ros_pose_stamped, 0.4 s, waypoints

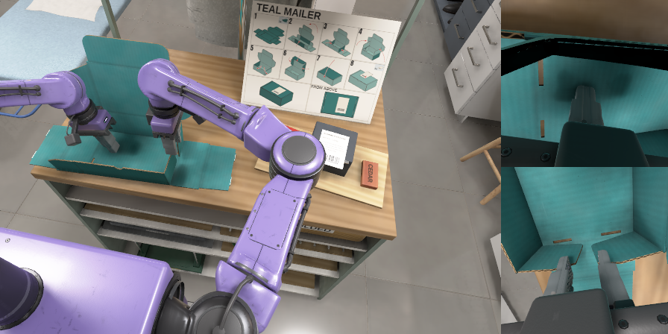R 489 -14 84, -3 0 -100, 100 7 -3, 33. L 490 170 18, 1 -27 -96, 1 -96 27, 0. Camera 13 -270 749, 56 6 -83, 18 -98 6
right_pose: {position: {x: 0.4895, y: -0.0144, z: 0.0837}, orientation: {x: -0.683, y: -0.730, z: 0.012, w: 0.012}}
right_gripper: {position: 0.0330}
left_pose: {position: {x: 0.4900, y: 0.1695, z: 0.0178}, orientation: {x: 0.991, y: 0.003, z: 0.006, w: 0.136}}
left_gripper: {position: 0.0000}

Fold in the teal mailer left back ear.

right_pose: {position: {x: 0.4919, y: -0.0133, z: 0.0758}, orientation: {x: -0.682, y: -0.731, z: 0.015, w: 0.014}}
right_gripper: {position: 0.0355}
left_pose: {position: {x: 0.5026, y: 0.2592, z: 0.0691}, orientation: {x: 0.958, y: 0.052, z: 0.064, w: 0.276}}
